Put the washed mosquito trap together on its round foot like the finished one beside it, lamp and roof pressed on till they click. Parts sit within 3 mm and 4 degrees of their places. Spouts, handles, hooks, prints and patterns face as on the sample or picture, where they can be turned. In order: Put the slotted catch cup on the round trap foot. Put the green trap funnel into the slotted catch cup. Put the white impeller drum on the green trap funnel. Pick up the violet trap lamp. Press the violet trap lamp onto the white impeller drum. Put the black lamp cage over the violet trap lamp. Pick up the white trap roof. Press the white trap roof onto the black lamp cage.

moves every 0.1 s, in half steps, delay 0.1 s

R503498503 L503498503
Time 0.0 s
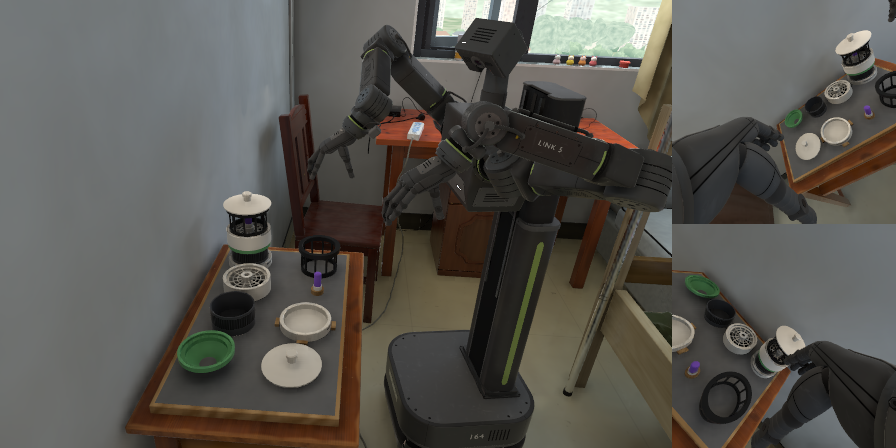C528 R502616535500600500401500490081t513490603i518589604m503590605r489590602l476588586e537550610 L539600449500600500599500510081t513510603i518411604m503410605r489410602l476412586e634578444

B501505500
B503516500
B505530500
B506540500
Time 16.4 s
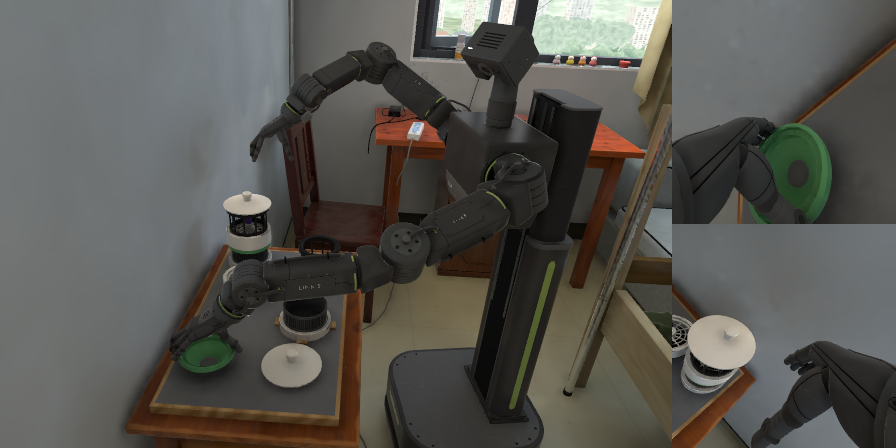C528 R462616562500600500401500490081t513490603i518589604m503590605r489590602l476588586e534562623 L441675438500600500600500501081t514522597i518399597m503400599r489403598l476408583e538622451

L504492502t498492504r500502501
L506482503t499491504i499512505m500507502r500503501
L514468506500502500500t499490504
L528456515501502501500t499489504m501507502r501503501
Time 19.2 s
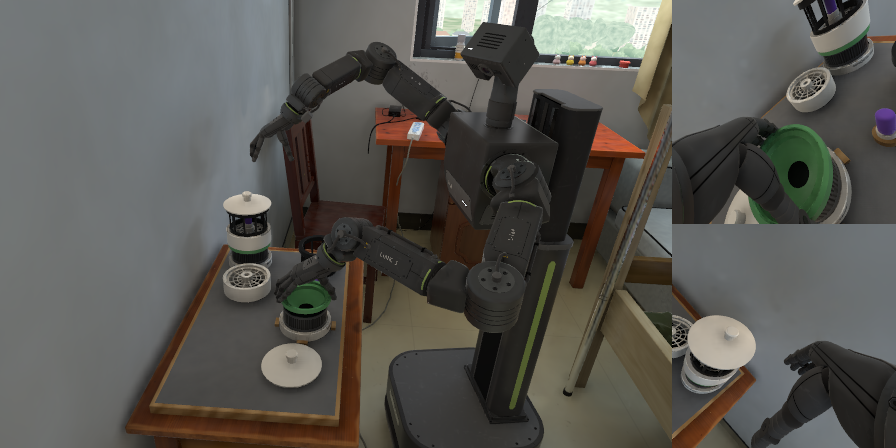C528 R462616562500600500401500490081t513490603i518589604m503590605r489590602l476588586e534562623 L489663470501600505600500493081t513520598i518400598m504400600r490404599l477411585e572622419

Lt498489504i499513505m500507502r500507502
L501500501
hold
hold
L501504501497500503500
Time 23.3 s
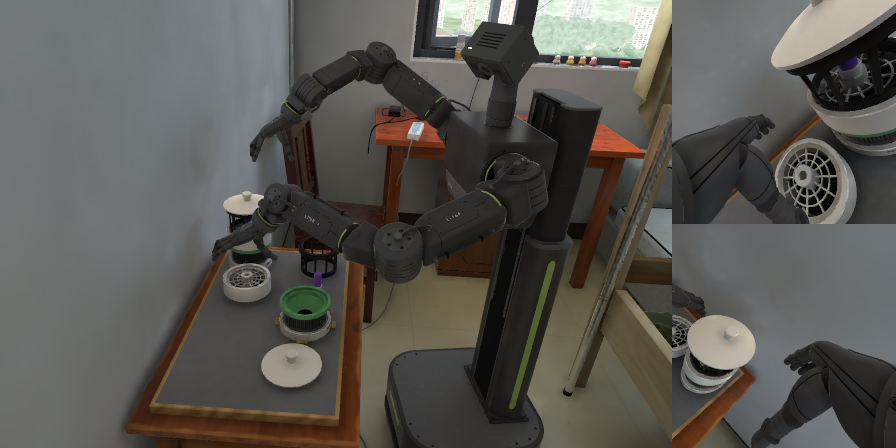C528 R462616562500600500401500490081t513490603i518589604m503590605r489590602l476588586e534562623 L451660501500600500600500493081t513529591i518392591m503391592r489391590l475396572e536624455

L501514499t500491507i500512509m500512509r500513509l501510510
L501514499t500494504i500512508m500513508r500513507l500511509
L503514500i500514506m500513505r500513504l500510507
L503514500t500496502i500516504m500513503r500513502l501509506
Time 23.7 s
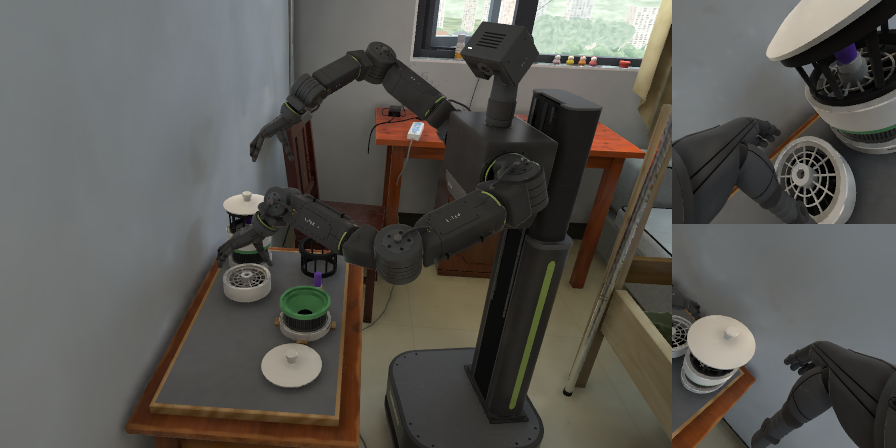C528 R462616562500600500401500490081t513490603i518589604m503590605r489590602l476588586e534562623 L451662501500600500600500493081t513519599i518406602m503406604r489408601l476409584e537625455

L503514500t500494503i500512502m500512501r500511501l501509505
L503514500t500492503i500509500m500512500r500512500
L503516500t500490503i500510500m500512500r500512500l500507503
L501524501t500488502i500513500m500512500r500512500l500510503
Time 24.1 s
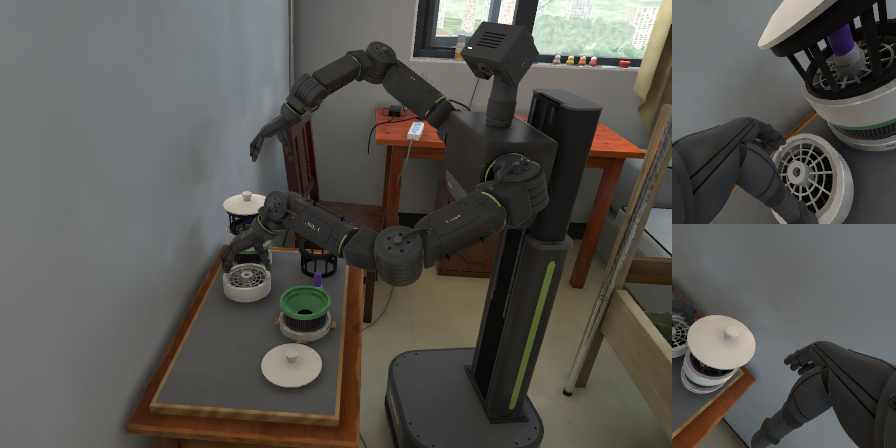C528 R462616562500600500401500490081t513490603i518589604m503590605r489590602l476588586e534562623 L451665501500600500600500493076t513511603i518422605m503422605r489423602l477419589e537627456

L500530500t500490501i500513500m500512500r500512500l500510502
L501526499t500488501i500512500m500512500r500512500l500511501
Lt500487500i500512500m500512500r500512500l500512500
Lt500487500i500511500m500512500l500511500
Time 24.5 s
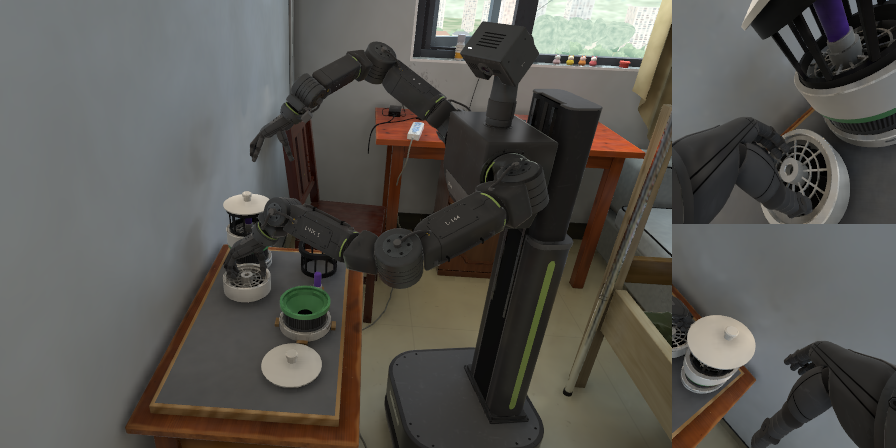C528 R462616562500600500401500490081t513490603i518589604m503590605r489590602l476588586e534562623 L451669501500600500600500493047t513498605i518438605m503437605r489438602l477432592e537628456

L503500500t500489500i500505500m500505500r500505500l500511500
Lt500488500i500504500m500504500r500503500l500504500
Lt500488500l500504500
Lt500496500i500501500m500501500r500503500l500503500
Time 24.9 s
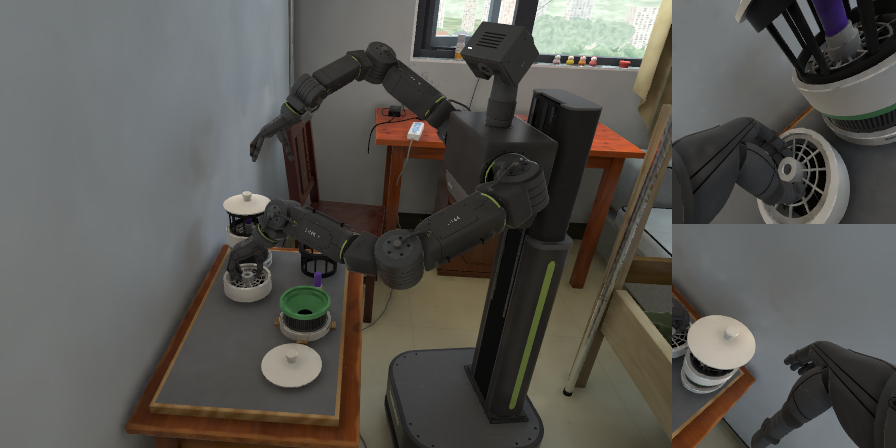C528 R462616562500600500401500490081t513490603i518589604m503590605r489590602l476588586e534562623 L451669501500600500600500493026t513483605i518445605m503445606r489445602l477443592e537628456

Lt500495499i500504499m500502499r500505500l500506500
Lt501488496i499508497m500505498
L501498499t502483495i499510497m500506498
L501488499t501490497i499506498m500504498
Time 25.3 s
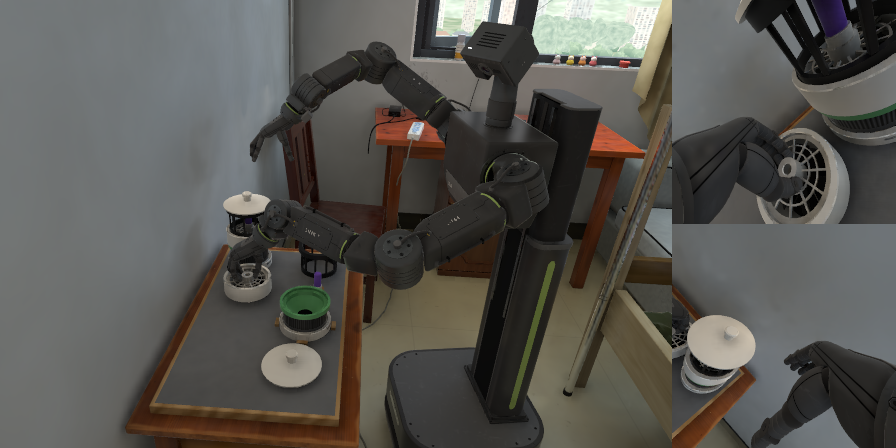C528 R462616562500600500401500490081t513490603i518589604m503590605r489590602l476588586e534562623 L451669501500600500600500493020t513480604i518447605m503446605r489450602l476449592e537629456

L504476499t501488497i500509498m500507498r500504500l500503500
L506456497
L509440495500498500500t500488497
L517422486t500486497i499509497
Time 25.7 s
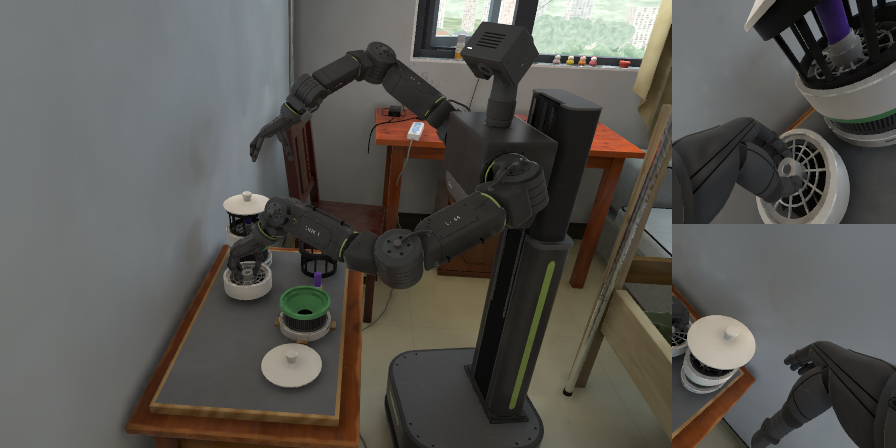C528 R461617562500600500401500490081t513490603i518589604m503590605r489590602l476588586e534562623 L451666501499600500600501493020t513480604i518448605m503447605r489454602l476452592e537627455

L530412477t501484496i499510497m501507498e504450458
L551412458500498500500t501482495i499511497e519436430
L571424441500498500500t501481494i500511496m501508497e535424409
L590444427t501483495i500510496m500507497e557430394
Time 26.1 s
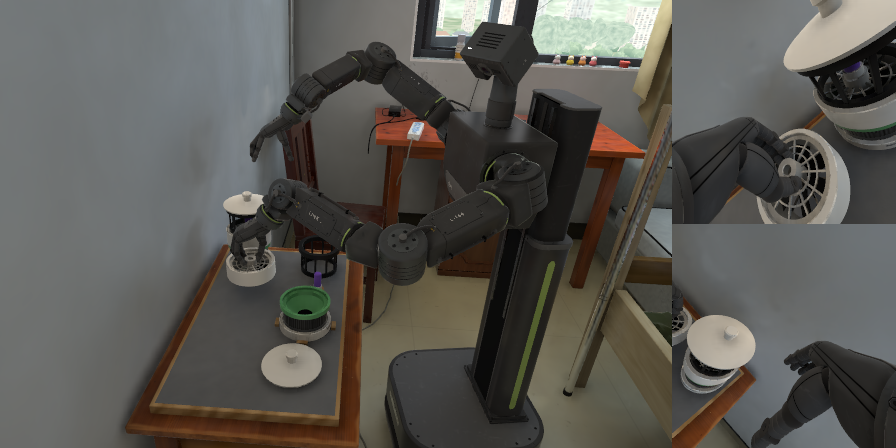C528 R461617562500600500401500490081t513490603i518589604m503590605r489590602l476588586e534562623 L456653497499600500600501494019t513480604i518448606m503447606r489454602l476452592e540618445

L603464417501498499500t501486496i499508497e574454395
L610484410501498499500t501489498i499507498m500506498e591472395
L613494407t501490498i499506498
L610500410500498500500t501491498i500506498m501505498
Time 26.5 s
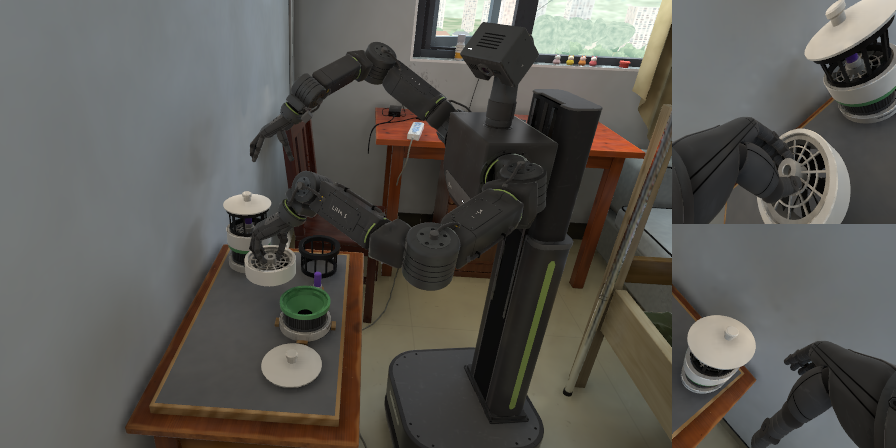C528 R462616562500600500401500490081t513490603i518589604m503590605r489590602l476588586e534563623 L472647484498600500600502495020t512480604i518449605m503447606r489454602l476452592e553612428

L602504418t501492498i500505498
L578512437t500493499i500504499
L555518459500498497500t501490498i499505499
L532516478t501484496i499507498m500505498
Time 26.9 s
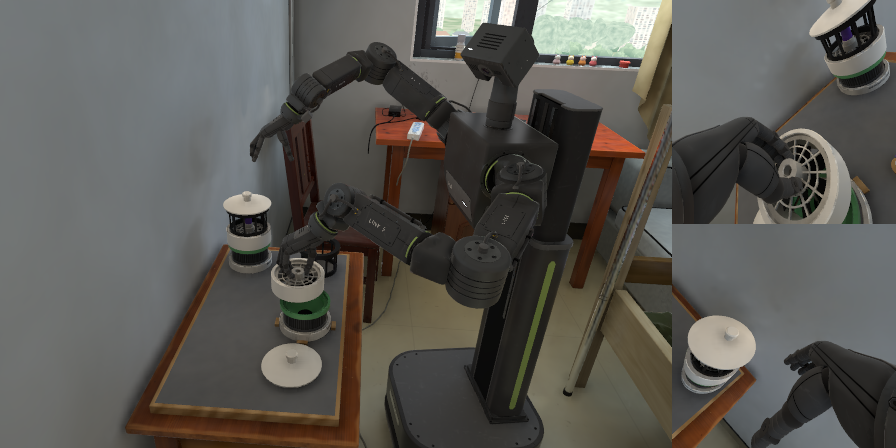C528 R462616562500600500401500490081t513490603i518589604m503590605r489590602l476588586e534563623 L487648471497600500600503496021t512481604i518449605m504448606r489454602l476452592e568611418

Lt501483496
Lt501482496i499510497m500508498r500502500l500502500
Lt501485496l500503500
L503498500t501487497i500509497
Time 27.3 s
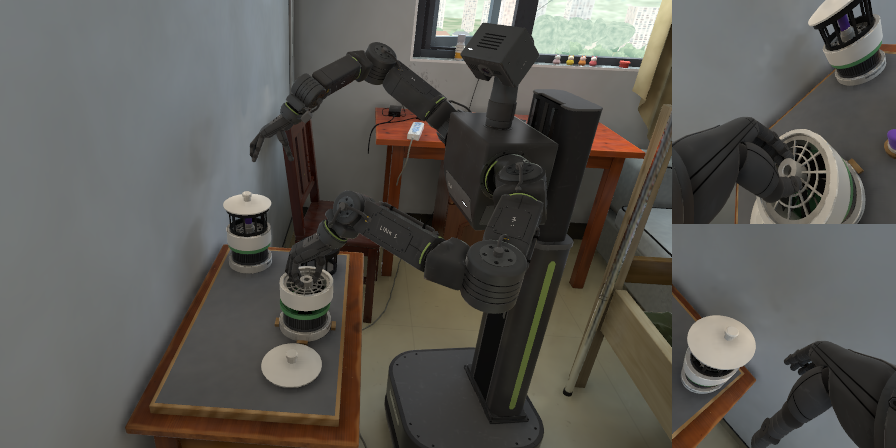C528 R461616562500600500401500490081t513490603i518589604m503590605r489590602l476588586e534563623 L489650470499600500600501496019t513480604i517449606m503447606r489455602l476453592e570611417

Lt500490498i500507498m501507497
Lt500493499i500505499m501506498
L500500503497498503500t500494499i500504499m500505498
L498502504496496504500t500495499i500503499
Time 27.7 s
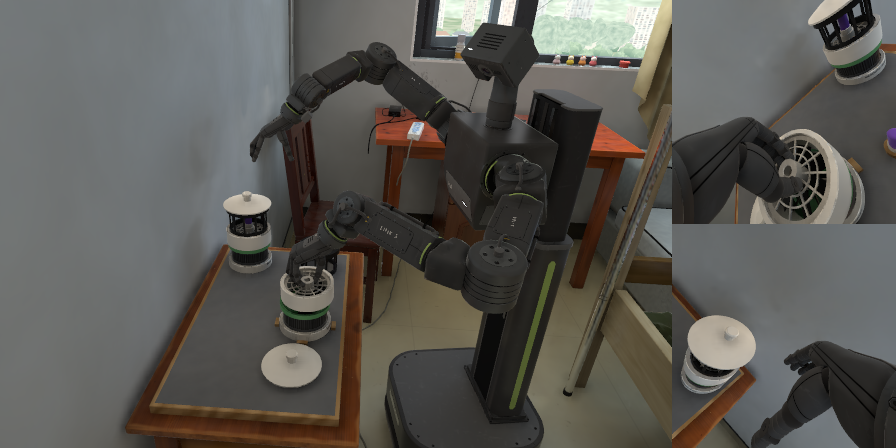C528 R462616562500600500401500490081t513490603i518589604m503590605r489590602l476588586e534563623 L489650469499600500600501496020t512482605i518449606m504448606r489456602l476455592e570611417

L500504506496496504500t500495499
L498506504496498504500t500496499m501504498
L500510503
L501514501i499502500
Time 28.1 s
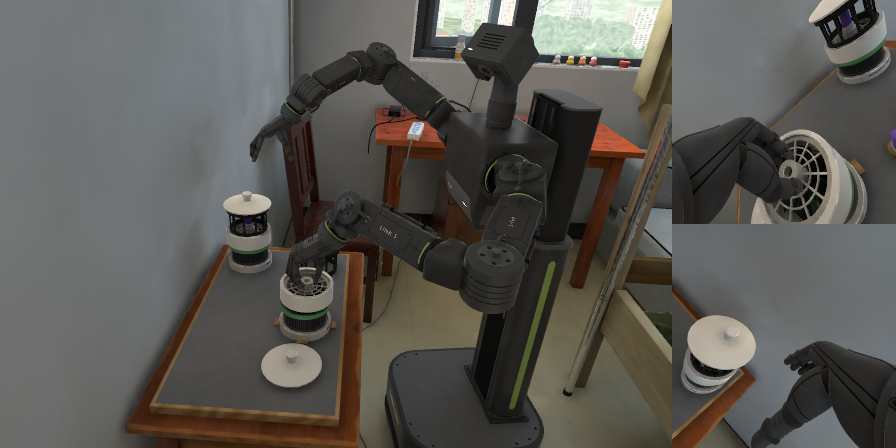C528 R462616562500600500401500490081t513490603i518589604m503590605r489590602l476588586e534563623 L489651470497600498600503498021t512483605i518450605m503449606r489456602l476455592e569612418

L501514501t501495500m500503499
L501510501t501494500
L501506501i500502499
Lt500495499
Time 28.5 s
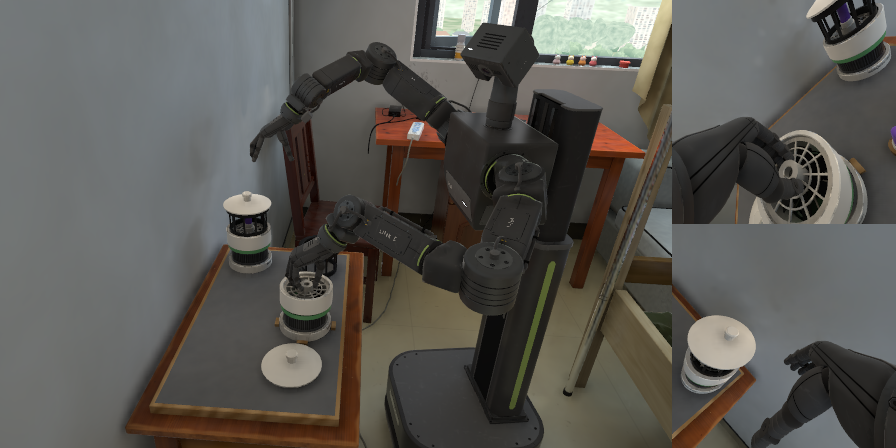C528 R462616562500600500401500490081t513490603i518589604m503590605r489590602l476588586e534563623 L488653470496600497600504498021t513483605i517450606m503449606r489456602l476455592e569613418

hold
Lt500496499
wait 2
L503498500t500498500i500501500m500502500
Lt500499500i500499500m500499500
L503496500t500501500r500499500l500499500
Lt500502500i500498500m500498500r500498500l500498500
L503486503t500503500i500498500m500498500r500497500l500497500
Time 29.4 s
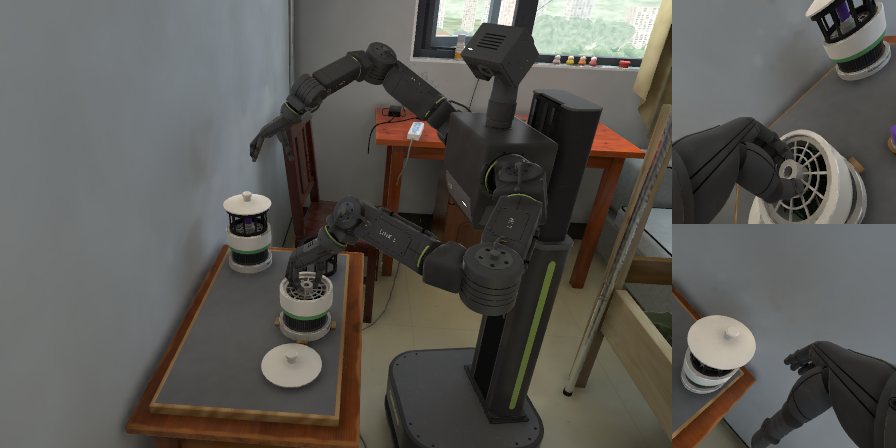C528 R462616562500600500401500490081t513490603i518589604m503590605r489590602l476588586e534563623 L489653470496600497600504498024t513484605i518448606m503447607r489455602l476454592e569613418

L503476509t500503500i500497500m500497500r500496500l500496500
L508474529t500506500i500489500m500489499r500489500l500490500
L512476554501502499500t500509500i500485500m500485499r500479500l501483500
L518486587t500513500i500482500m500482499r500476500l499477500e451492527
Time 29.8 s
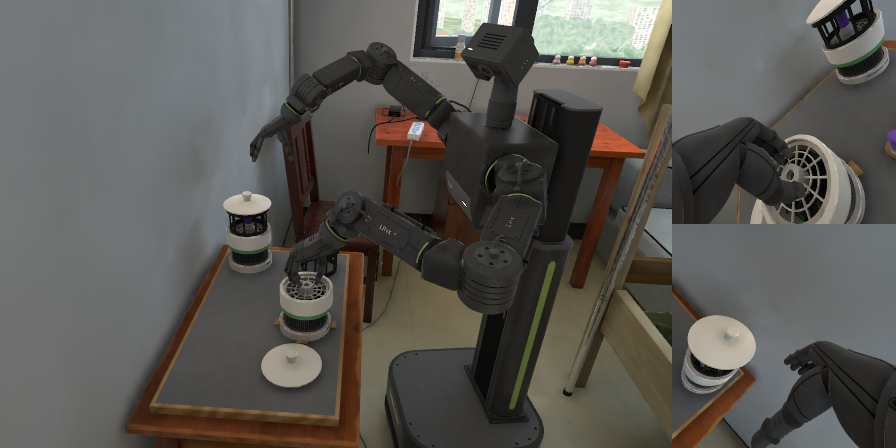C528 R462616562500600500401500490081t513490603i518589604m503590605r489590602l476588586e534563623 L489650473496600498600504498040t512490605i518438606m503437606r489444602l476444592e567612419

L523496610503504497500t500515499i500482499m500483499r501481501l500479499e435480539
L526510624503506497500t500512499i500486499m500487499r500483500l500484497e426466544
L527524625503506497500t500506500m500492500l502492497e422464554
L525546606502506496500t500501500r500493499l501495498e432470550
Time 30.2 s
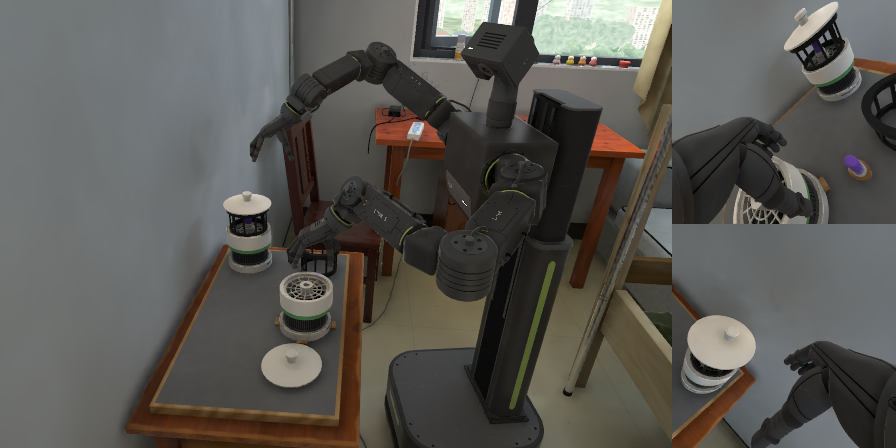C528 R462617562500600500401500490081t513490603i518589604m503590605r489590602l476588586e534563623 L493651492498600499600502495073t512505604i518420605m503420605r489420603l477422591e556608425

L520564583t500498500e442482549
L514568550503504497500l499496498e464496534
L509560527
L505540511501502499500
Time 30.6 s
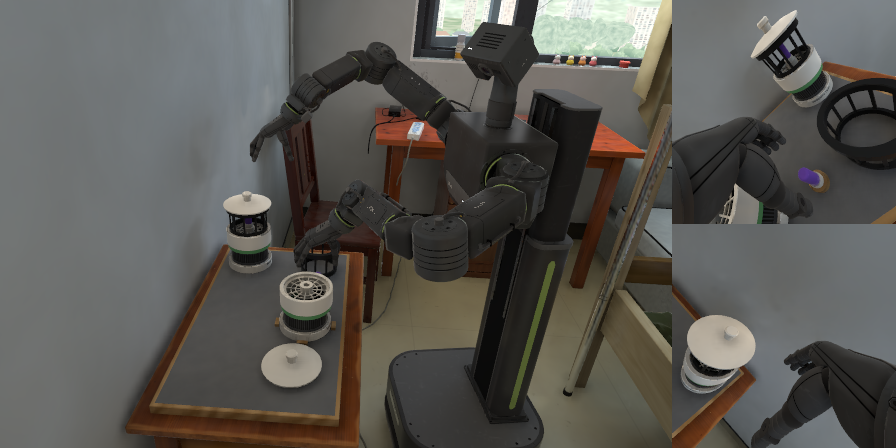C528 R462617562500600500401500490081t513490603i518589604m503590605r489590602l476588586e534562623 L495661502499600500600501493072t512503604i518419605m503418605r490418602l477420590e549607431

hold
hold
hold
hold
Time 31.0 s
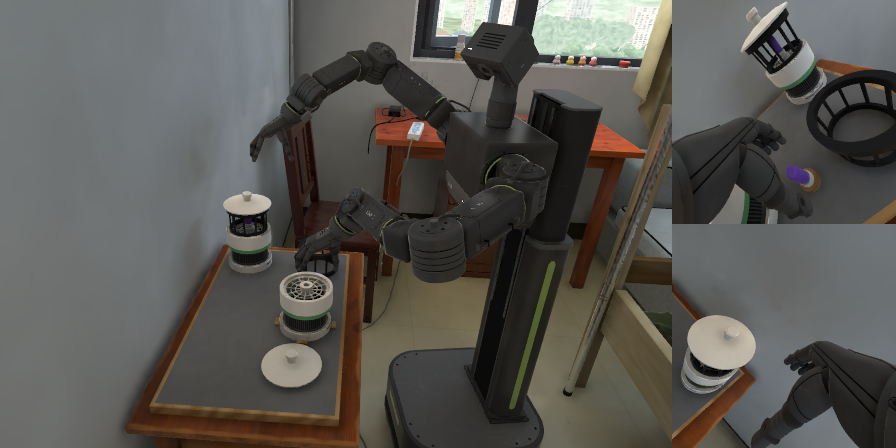C528 R462616562500600500401500490081t513490603i518589604m503590605r489590602l476588586e534562623 L495664503500600500600500493072t512503604i518419605m503418605r490418602l477421590e549608432

hold
L500526494t500493500i500507500m500505500r500505500l500507502
L499550490t500488500i500513500m500511500r500511500l500512502
L499562490t500488500i500513500m500512500r500512500l500512501
L500554494t500488500i500513500m500512500r500512500l500508499
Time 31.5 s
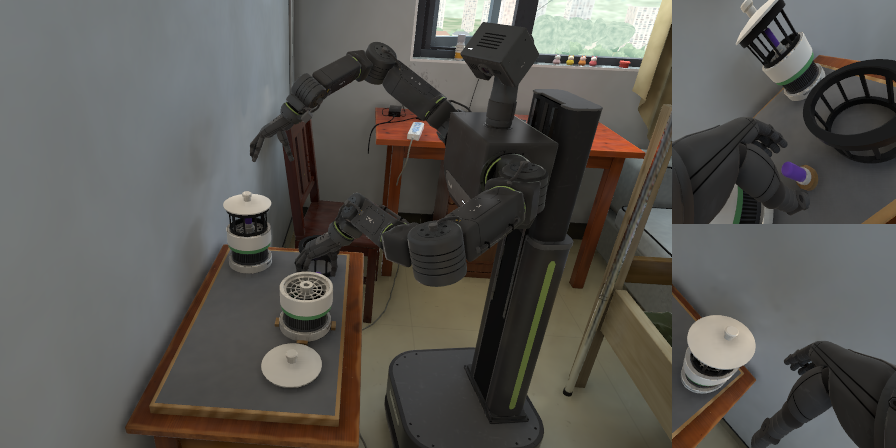C528 R462616562500600500401500490081t513490603i518589604m503590605r489590602l476588586e534562623 L495670502500600500600500493052t513493604i518430605m503428606r490427602l477433593e549611432

L501536499t500489500i500512500m500512500r500512500l499507499
Lt500489500i500512500m500512500r500512500l499510500
Lt500490500i500512500m500513500r500512500l500512500
Lt500490500i500507500m500512500r500512500l500505500
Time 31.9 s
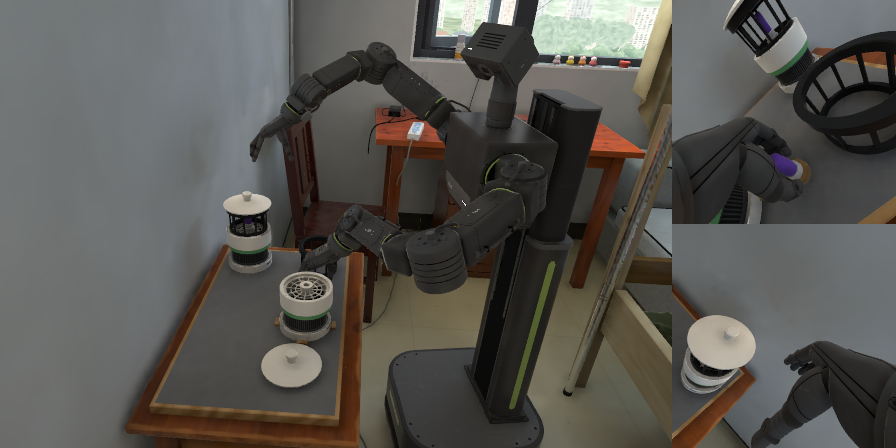C528 R462616562500600500401500490081t513490603i518589604m503590605r489590602l476588586e534562623 L495674501500600500600500493025t513480605i518444605m503442606r490442602l476444592e549613432

Lt500491500i500505500m500506500r500506500l501504500
Lt500496500i500503500m500504499r500505500l500502500
Lt500499499r500506500l500506500
Lt501495498i499504499m500503499
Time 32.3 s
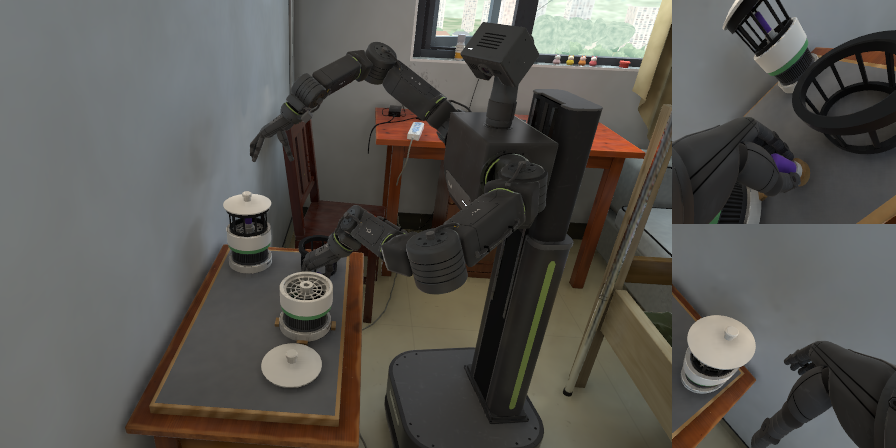C528 R462616562500600500401500490081t513490603i518589604m503590605r489590602l476588586e534562623 L495674501500600500600500493015t512476605i518448606m503448606r490450603l477448592e549613432

Lt501494498
L503498500t501492498i500505498m500504499r500503500l500504500
L503490500
L501480499
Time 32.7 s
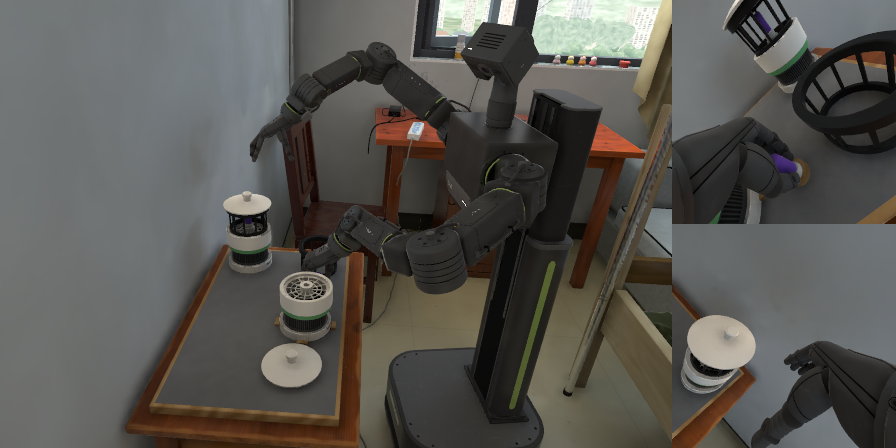C528 R462616562500600500401500490081t513490603i518589604m503590605r489590602l476588586e534562623 L495674501500600500600500493012t513475604i518450605m503450605r489455603l476454592e550613432

L501464499t500493498m501503499
L501448499500500503500t500491498i499505499e500470494
L502430496t500490498m501504499e502460493
L500416492497500503500r500501500
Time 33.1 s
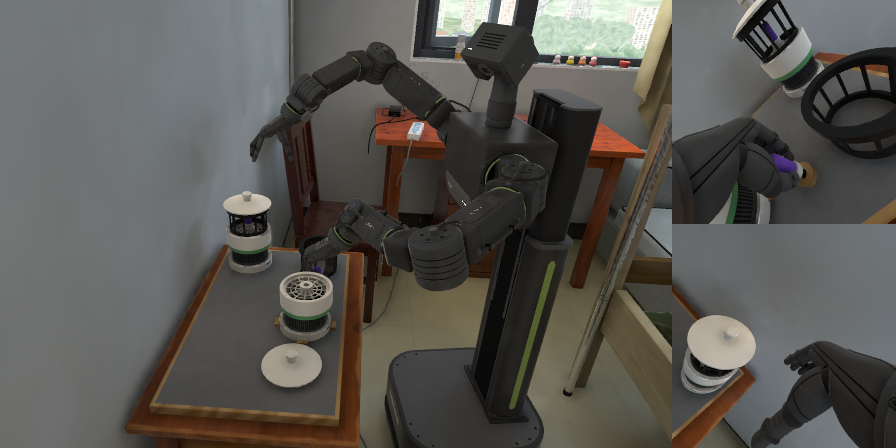C528 R462616562500600500401500490081t513490603i518589604m503590605r489590602l476588586e534562623 L495667501499600500600501493012t512474604i518450605m503449606r490455603l476455592e550609431

L498402480497500503500t501490497i499507498m500506498
L495396466497500503500
L495404447497500503500t501492497i500506498m500505498
L491418429497500503500t501492498
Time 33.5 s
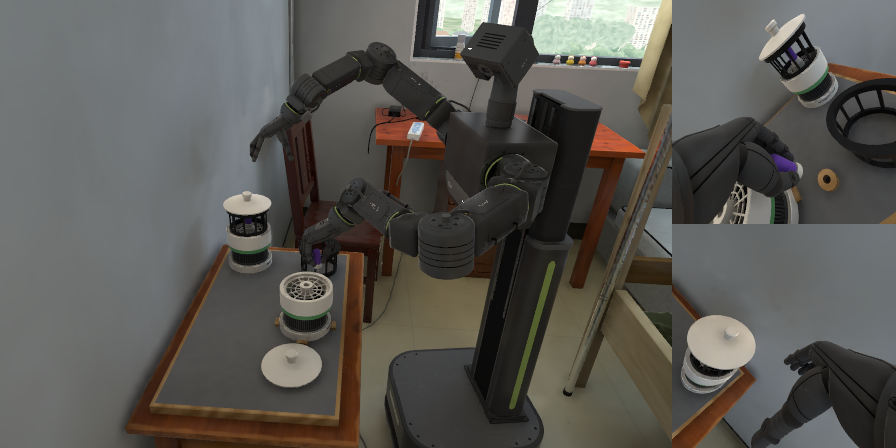C528 R462616562500600500401500490081t513490603i518589604m503590605r489590602l476588586e534563623 L494652496497600498600503493011t513474604i517450605m503450606r490456603l476455592e553602427

L486440409497500503500e561472454
L482458393498500504500t501490497e568480456
L484476389t501489497
L485486396497500503500t501488496i499506498
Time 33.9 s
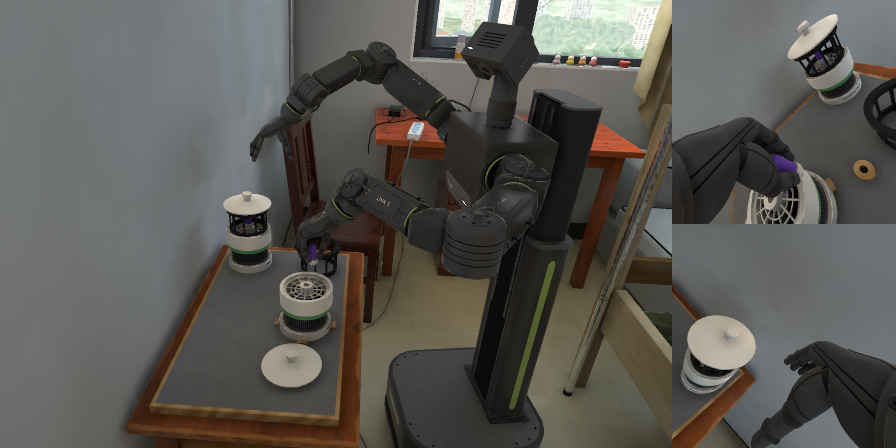C528 R462617562500600500401500490081t513490603i518589604m503590605r489590602l476588586e534563623 L491644481496600497600504493011t513474604i518451605m503450606r490456603l476455592e564598420

L489498418497500503500t501487496i499507498m501505498
L493510446
L497512470
L500508489499500501500t500490498i499506498
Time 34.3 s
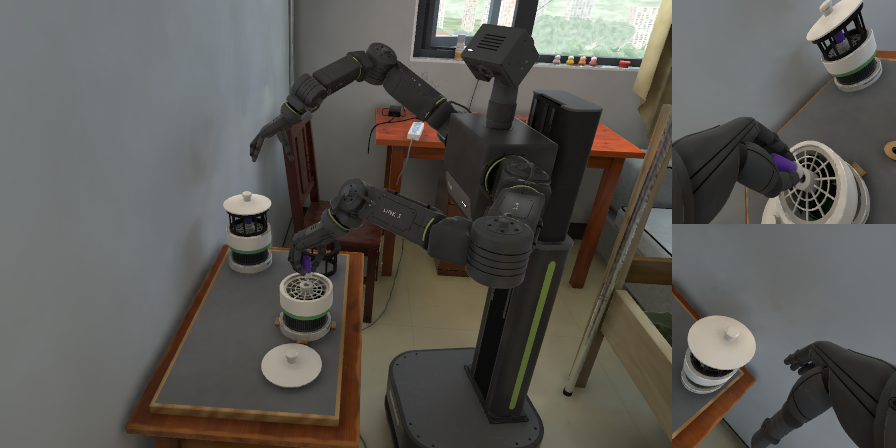C528 R462616562500600500401500490081t513490603i518589604m503590605r489590602l476588586e534563623 L489645470495600497600505492011t513474604i518450606m504450606r490456603l476455592e570599417

Lt500493498i500505498m500505498
hold
Lt500494499i500504499m500504499
Lt500495499i499503500
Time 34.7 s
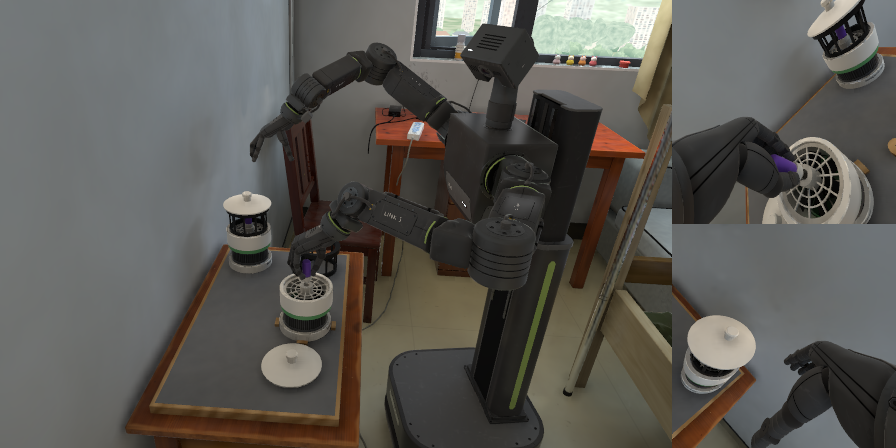C528 R462616562500600500401500490081t513490603i518589604m503590605r489590602l476588586e534563623 L489645469494600496600505493012t512475604i518451605m503450606r490456603l476455592e570600417

Lt501492498i499503499
L501502501t500494498m500503498
L501504501497500500500t500495499i500502499
L501508501i500503499
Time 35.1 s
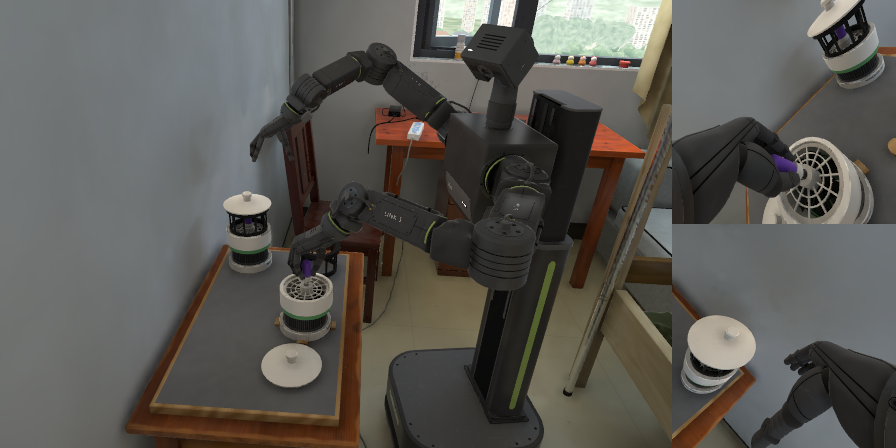C528 R462616562500600500401500490081t513490603i518589604m503590605r489590602l476588586e534563623 L489645469494600496600505493012t512475604i518450605m503450606r490456603l476455592e570600417

L501510501t500494499
L501514501t501492498i500504499
L501514501
L501514501t500494498i500503499
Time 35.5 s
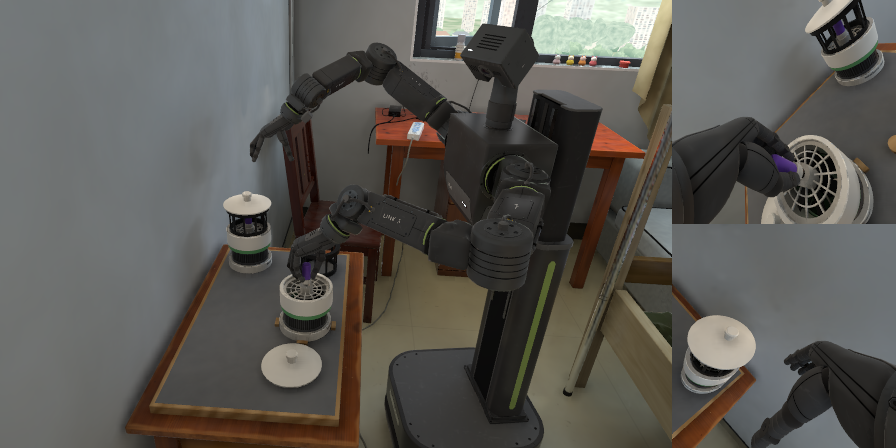C528 R462616562500600500401500490081t513490603i518589604m503590605r489590602l476588586e534563623 L489648469494600495600505492012t513475605i518451606m503450606r490456603l476455592e570600417

L501510501t500495499
Lt500496499
Lt500494499i499503499
Lt500492498i499504499
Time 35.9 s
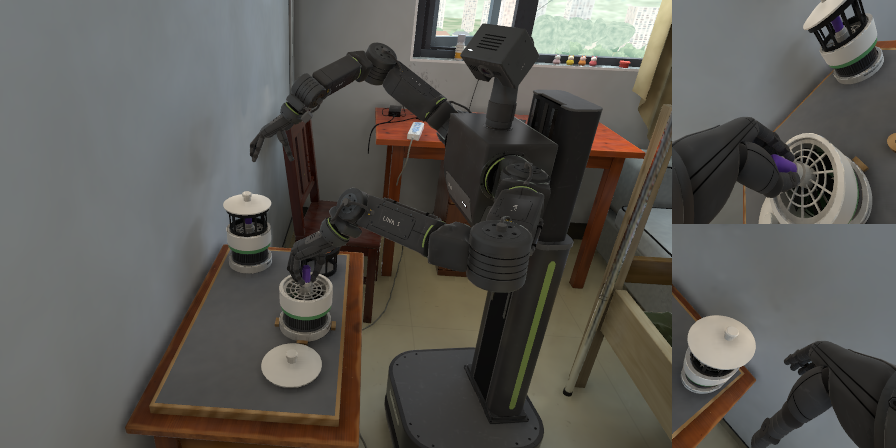C528 R462616562500600500401500490081t513490603i518589604m503590605r489590602l476588586e534563623 L489649469494600495600505493012t512475605i518451605m503450606r490456603l476455592e570601417

Lt501491498
Lm501504499
Li500505498
Lt501489496i500506497m501505498
L501504501t502480493i499511496m500507497
L501508501t503473488i499514494m500509495
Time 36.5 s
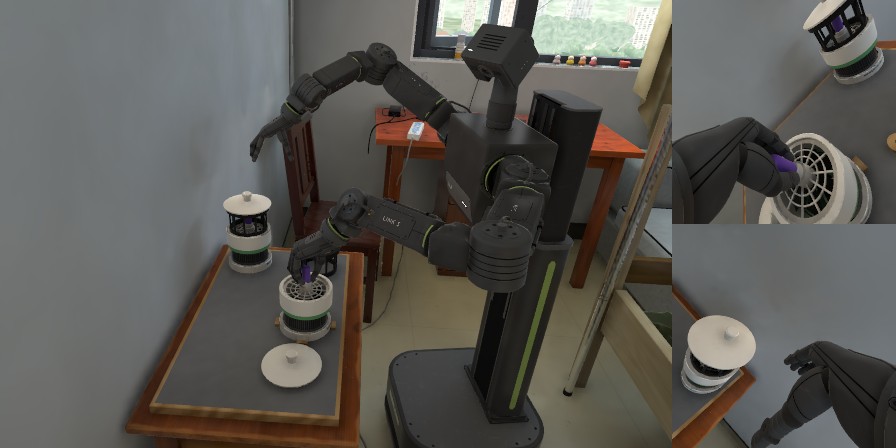C528 R462616562500600500401500490081t513490603i518589604m503590605r489590602l476588586e534563623 L489649469494600495600505493011t513474604i518451605m503450606r490456603l476455592e570601417

L501512501t503472488i499515494m501510495
L503518500m501511496r500501500l500501500
L503524500m501512495
L501528501
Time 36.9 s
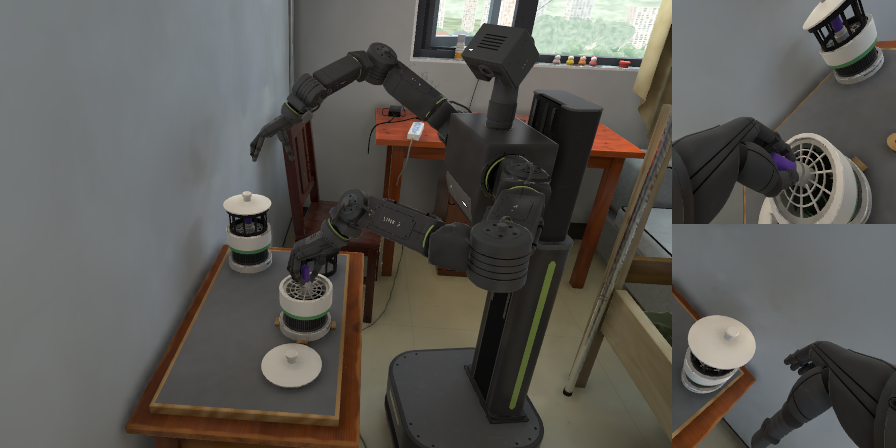C528 R462616562500600500401500490081t513490603i518589604m503590605r489590602l476588586e534563622 L489649470494600495600506493008t512472604i520453605m503449606r490457603l476455592e569601417

L500528500t504475489i496512495m501511496
Lt504476490i496511495
Lt504477491i497510496m502510497
Lt504478491
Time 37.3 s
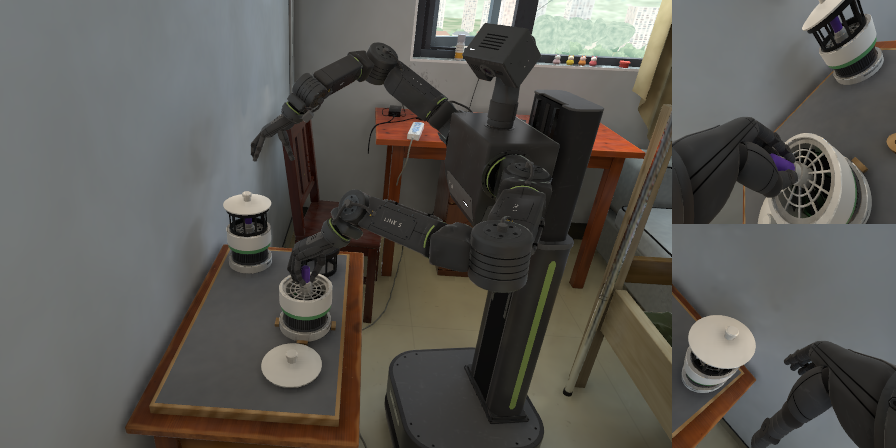C528 R462616563500600500401500490081t513490603i518589604m503590605r489590602l476588586e533563622 L489649470493600495599507492009t511472604i518453605m501449605r490457603l476456592e569602417

Lt504479492
Lt504480492i498510496m502509497
Lt503481493i498509496
L500516497t503482494i499509497
L502506496t503483494i499508497m502508498
L499498499t503484495
L497492500i498507497
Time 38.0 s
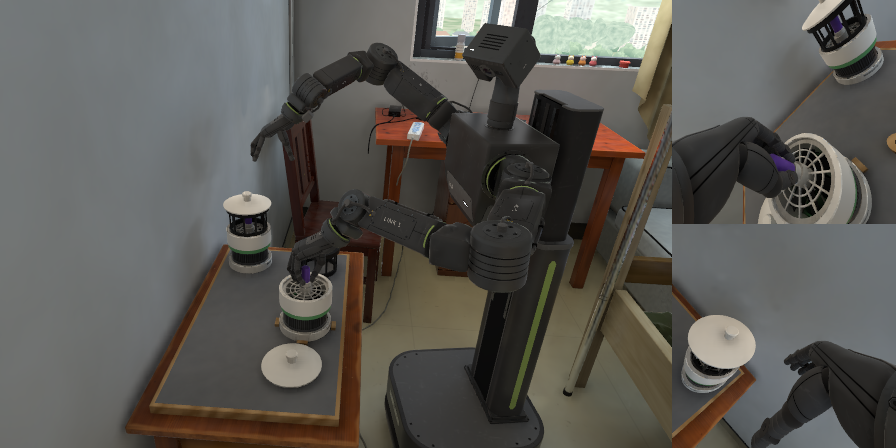C528 R462616562500600500401500490081t513490603i518589604m503590605r489590602l476588586e533563622 L489649470493600495600506492009t512473604i519453605m502449605r490457603l476456592e569601417

L497492500t502484495
L500492500t502484495
Lt502487496i499506498m501507498
Lt501490497i500505498m501506498
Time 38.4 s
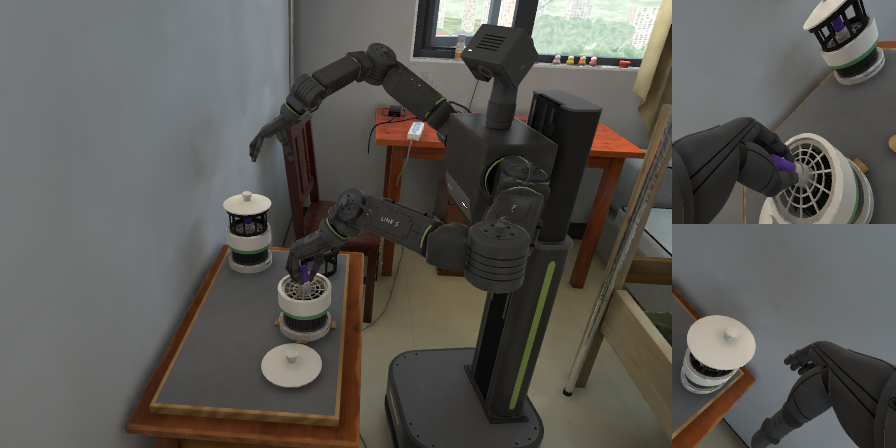C528 R461616562500600500401500490081t513490603i518589604m503590605r489590602l476588586e534563623 L489649470494600495600505492010t512473604i518452605m503449606r490457603l476456592e569601417

hold
hold
L504502504497504503500
L507504504494506505500
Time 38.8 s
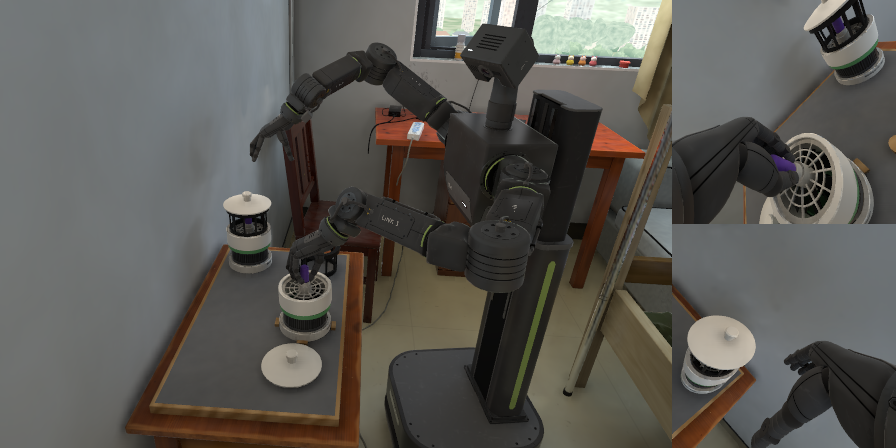C528 R462616562500600500401500490081t513490603i518589604m503590605r489590602l476588586e534563623 L489648470494600495600506492010t512473604i519452605m503449606r490457603l476456592e569601417

L507504504
L506502503497504503500
hold
L501500501
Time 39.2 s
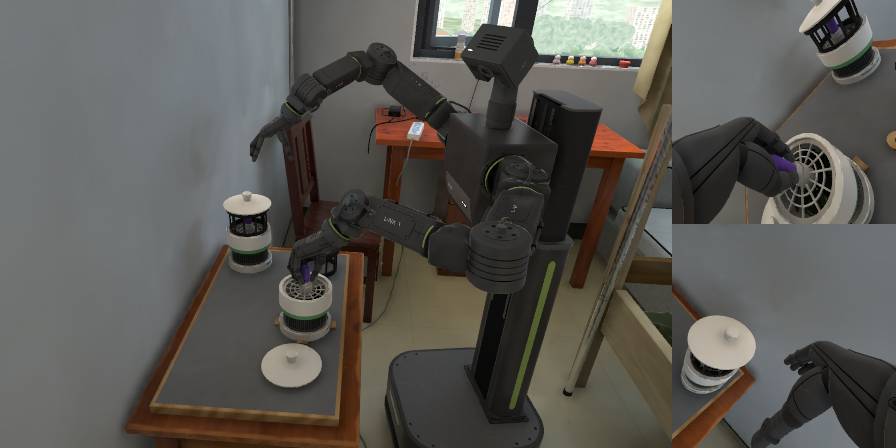C528 R462616562500600500401500490081t513490603i518589604m503590605r489590602l476588586e534563623 L489649470492599493599507489010t512473604i519452605m503449606r490457603l476456592e570601417

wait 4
L501502501
Li499504499
hold
Lt500488496m500507497
Lt500487496i499506498
Lt501485495m500508497
Lt501485495
Lt501489497i500504499m501506498
L501500499t500496499i500501499m501502499
L501498499t500501500i500499500m500499500r500499500l500499500
Lt500501500i500499500r500498500l500498500
Lt500502500i500498500m500498500r500497500l500497500
Lt500503500i500497500m500498500r500497500l500497500
